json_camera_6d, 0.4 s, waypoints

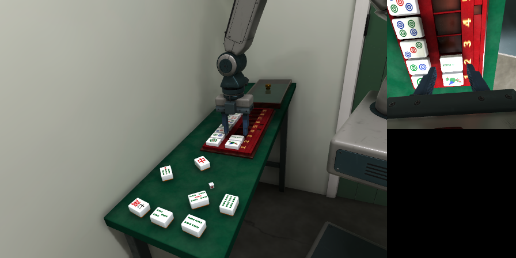R 143 4 768, 13 89 44, 87 10 -47, 56. Camera 421, -14 -89 -44
{"arm": {"position": [0.143, 0.004, 0.768], "rotation": [0.467, -0.448, 0.763, 0.874, 0.103, -0.475], "gripper": 0.056}}

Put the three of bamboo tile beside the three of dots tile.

{"arm": {"position": [0.057, 0.051, 0.667], "rotation": [0.482, -0.447, 0.754, 0.865, 0.110, -0.489], "gripper": 0.056}}
